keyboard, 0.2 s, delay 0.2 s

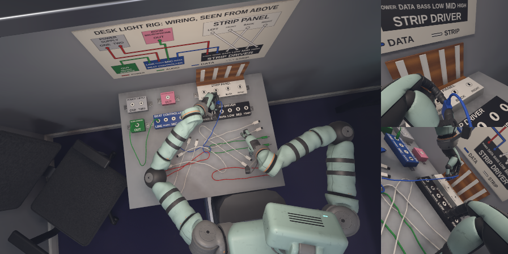R 230 1030 100, 0 100 0, -32 0 95, 81, tips 13 -10 103, 18 89 104, 3 90 105. L 111 1043 289, 62 79 -1, -1 0 -100, 5, tips 15 -26 90, 15 -50 92, 6 -38 52. Base. Camera 1150, -2 99 17, 100 2 0

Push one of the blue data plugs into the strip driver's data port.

L> a7 f14 s9 i1 q3 l5 x5
